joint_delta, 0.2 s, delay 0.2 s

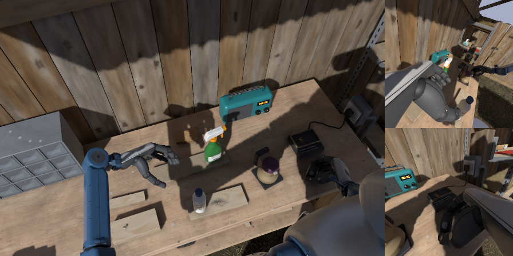R joints -16 53 -41 125 -31 -60 140, 482 -278 924, 50 40 -77, 64 -77 1, 67, tips 22 20 177, 29 107 178, 6 111 178, -18 104 173, -39 111 155. L joints 19 51 -17 87 113 -85 -17, 584 343 1134, -55 -57 -61, -73 69 1, 88, tips 21 -11 177, 30 -121 179, 5 -121 178, -18 -122 173, -39 -125 155. Torso joints 638. Camera 28 376 2219, 55 -14 -83, -31 -95 -5

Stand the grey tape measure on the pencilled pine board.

R500501501503501498499481t501523497i500489498m500493499r500500500l500496500 L500500500500500500500501t500500500i500500500r500501500l500500500
